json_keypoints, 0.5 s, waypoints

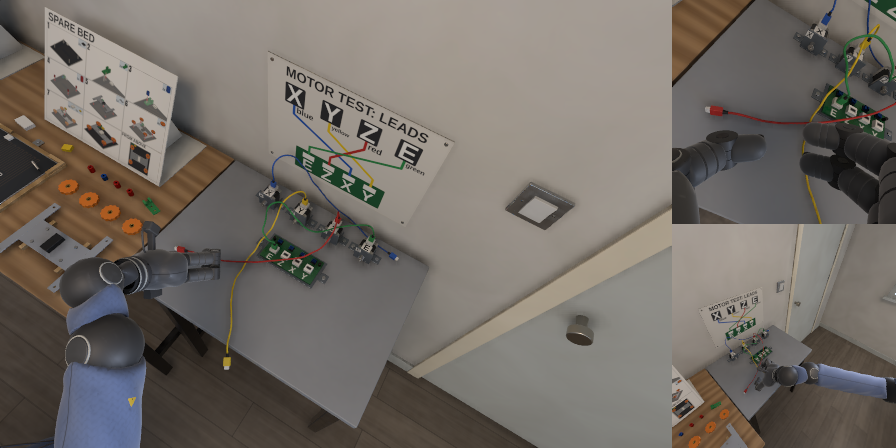R 729 -194 110, 65 -3 -76, 27 -92 27, 30, tips 0 -27 158, 15 26 160, -15 26 160. Base. Camera 494 -521 838, 54 12 -83, 43 -89 15
{"arm": {"points": [651.8, -190.1, 201.1, 722.5, -170.6, 102.8, 736.1, -216.8, 116.2], "thumb": [0.0, -26.9, 158.3], "index": [15.2, 25.6, 159.9], "middle": [-15.2, 25.6, 160.0]}, "base": [0.0, 0.0, 0.000]}

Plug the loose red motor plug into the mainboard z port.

{"arm": {"points": [679.5, -150.6, 193.6, 720.8, -138.3, 78.8, 718.6, -188.5, 83.7], "index": [15.2, 25.6, 159.8], "middle": [-15.2, 25.9, 160.1]}, "base": [0.1, 0.1, 0.001]}
